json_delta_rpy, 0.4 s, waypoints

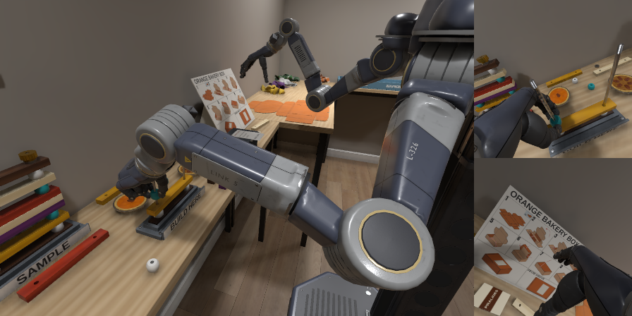R 569 -386 254, 9 -4 -99, 99 -7 10, 96, tips 15 -12 123, 21 106 124, 4 106 125, -13 107 122, -28 104 102. L 581 327 96, 0 -35 -94, -100 0 0, 15, tips 15 -33 123, 24 -63 125, 5 -63 125, -10 -42 56, -22 -42 51. Base. Camera 258 695 412, 30 -84 -44, -94 -34 2

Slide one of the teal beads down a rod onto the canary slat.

{"right": {"position": {"x": 0.3, "y": -0.1, "z": -0.1}, "rotation": {"roll": 0.1, "pitch": -0.4, "yaw": 0.5}, "thumb": {"thumb_x": -0.1, "thumb_y": 0.1, "thumb_z": 0.0}, "index": {"index_x": 0.0, "index_y": -0.1, "index_z": 0.0}, "middle": {"middle_x": 0.0, "middle_y": -0.1, "middle_z": 0.0}, "ring": {"ring_x": 0.0, "ring_y": -0.1, "ring_z": 0.0}}, "left": {"position": {"x": 0.0, "y": 0.0, "z": -18.0}, "rotation": {"roll": 0.1, "pitch": 0.0, "yaw": 0.0}, "grip": 0.01, "thumb": {"thumb_x": 2.1, "thumb_y": -18.8, "thumb_z": -7.0}, "index": {"index_x": -2.0, "index_y": 12.0, "index_z": -4.0}, "middle": {"middle_x": -0.1, "middle_y": 9.5, "middle_z": -4.0}, "ring": {"ring_x": -0.2, "ring_y": -0.2, "ring_z": -0.1}, "little": {"little_x": 0.4, "little_y": 0.0, "little_z": -0.2}}, "base": {"forward": -0.3, "left": 0.1, "turn_left": 0.0}}
